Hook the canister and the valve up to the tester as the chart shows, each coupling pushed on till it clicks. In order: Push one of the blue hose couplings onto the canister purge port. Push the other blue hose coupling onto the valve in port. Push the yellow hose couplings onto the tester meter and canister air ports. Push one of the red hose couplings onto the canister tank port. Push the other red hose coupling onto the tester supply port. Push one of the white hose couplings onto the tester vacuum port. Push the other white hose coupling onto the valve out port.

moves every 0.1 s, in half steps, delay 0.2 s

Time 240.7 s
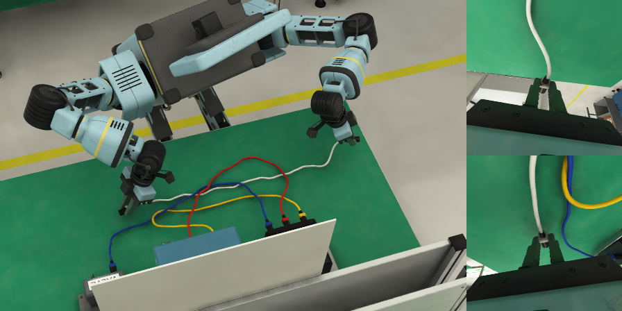C556 R428922490461588474554500416017e379852528 L592916551547588505489500599018e600869618

R503474497500468500500 L411488531501522502500e486472498
R505474496500468500500 L411490531501522502500
R506474495500466500500 L411494531501522502500
R507476497500468500500 L415498530501520502500
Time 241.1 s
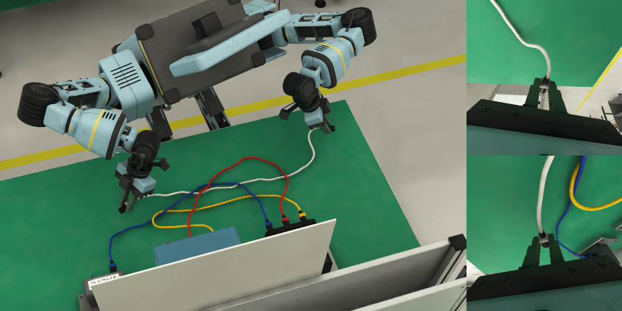C556 R428917490469588466574500432017e373854532 L573912559547588497505500600018e598864618

R507484497500474500500 L430500525500516500500
R509492496500482500500 L449500519500512500500
R505496498500492500500 L474500510501506502500
R502498499500498500500 L493502503501502502500
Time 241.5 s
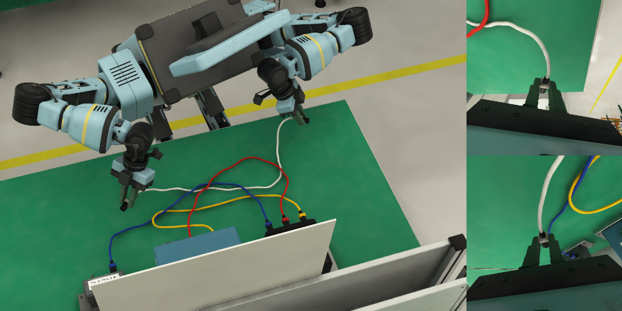C556 R430911489478588459588500453017e368856534 L554911566546588490521500598018e593859613

hold
hold
B501499500
B501497498
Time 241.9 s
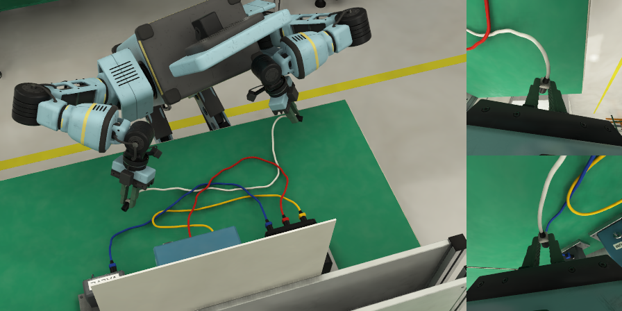C556 R430911488479588458589500455017e368857534 L552911567545588489523500597018e593859613

B500492493
B500485488
B500479484
B501475481
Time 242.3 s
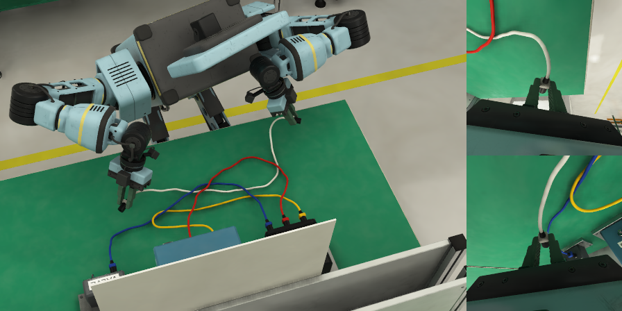C556 R427911488478588459589500454017e366856534 L550911564545589489525500597018e592859611

L499500498 B501471477
B500468475
B500466473
B500466473
